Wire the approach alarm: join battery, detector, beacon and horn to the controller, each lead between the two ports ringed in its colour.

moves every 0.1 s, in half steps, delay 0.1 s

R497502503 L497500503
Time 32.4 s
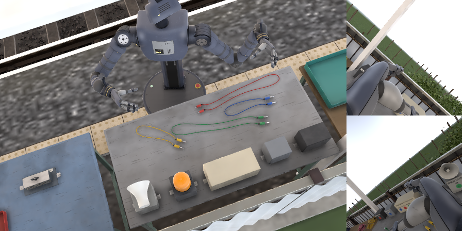C566 R418899448599512506508480402096t515488623i521606624m504606625r487607622l472604602e340961518 L585895492448506415417519552096t515512623i521394624m504394625r487393622l472396602e559972546

R497498503 L497496503
R496488501e507480484 L496486501e501486498
R494474500e509466486 L496470499e498470499
R493462502e509454486 L496456501e498458499
R494452504e506448481 L497448503e504452499
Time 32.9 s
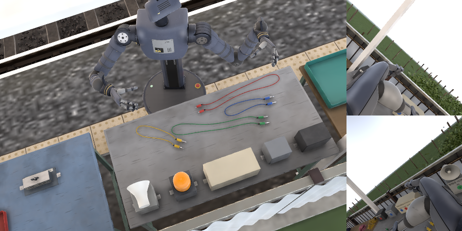C566 R418894448599512506508480402096t515488623i521606624m504606625r487607622l472604602e340957517 L585890492448506415417519552096t515512623i521394624m504394625r487393622l472396602e559969546

R497448503e506446477 L496446505e509450499
R499454504e509450478 L498452508e504456499
R497462503e510454482 L498458506e500460500
R495464503e510456482 L497460503e498460499
R495462503e510454482 L497458503e500460500
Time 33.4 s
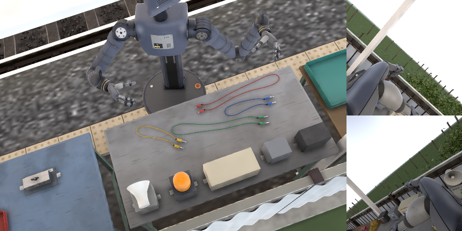C566 R418881448599512506508480402096t515488623i521606624m504606625r487607622l472604602e340945517 L585877492448506415417519552096t515512623i521394624m504394625r487393622l472396602e560956546

R495464503e510454482 L497460503e498460499
R495462503e510454482 L497458503e499460497
R496462501e510454482 L497460503e499460497
R497464501e510454482 L497462503e498460499
R497472503e511460487 L497470503e492466499
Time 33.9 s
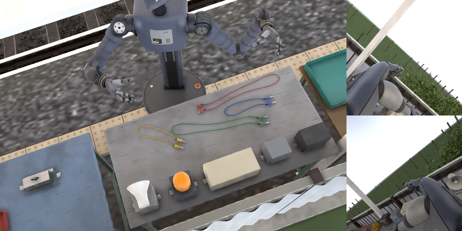C566 R418870448599512506508480402096t515488623i521606624m504606625r487607622l472604602e340934517 L585866492448506415417519552096t515512623i521394624m504394625r487393622l472396602e560945546

R495486503e513474487 L496482505e492478499
Re511488485
hold
hold
hold
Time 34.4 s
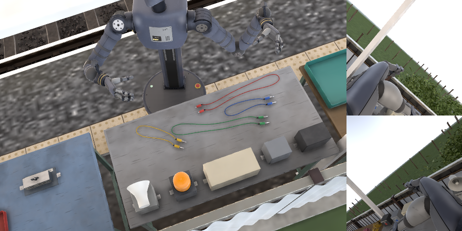C566 R418867448599512506508480402096t515488623i521606624m504606625r487607622l472604602e340929518 L585863492448506415417519552096t515512623i521394624m504394625r487393622l472396602e558941546

hold
Lm500501500
Li498500500m500515500r500508501l500501501
Li496500500m500547485r500538496l502520507
Li495500500m501555465r502563471l505552498
L497498503m502543453r502554450l507563471
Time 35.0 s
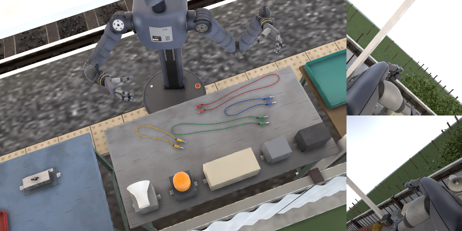C566 R418867448599512506508480402096t515488623i521606624m504606625r487607622l472604602e340929518 L585863492448506415417519552086t515512623i518395624m504427619r487418621l473407607e559940546

Li498500500m502518464r502528451l505542452
Lr501505472
Lm501501494l500500482
Lr500499497
Rm500499500 Lr500500499l501500498
